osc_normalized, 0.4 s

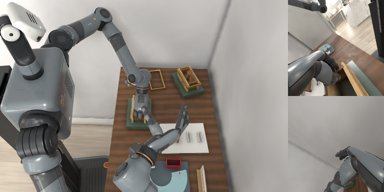R 467 -194 1443, 5 100 3, 99 -5 -10, 96, tips 17 -13 122, 29 106 123, 6 107 125, -18 107 121. L 408 114 945, 0 -5 -100, 17 98 -5, 6, tips 17 -36 123, 25 -58 125, 6 -58 125, -13 -42 57. Camera 364 -571 2024, 7 60 -80, 99 -11 0

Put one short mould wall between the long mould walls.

[0.000, 0.000, 0.000, 0.000, 0.000, 0.000, -1.00, 0.000, 0.000, 0.000, 0.000, 0.000, 0.000, 0.000, 0.000, 0.000, 0.000, 0.000, 0.000, 0.054, -0.034, 0.177, -0.008, -0.071, 0.111, 0.49, -0.001, 0.086, 0.002, 0.008, -0.081, 0.002, 0.000, -0.081, 0.003, 0.000, 0.003, 0.032]
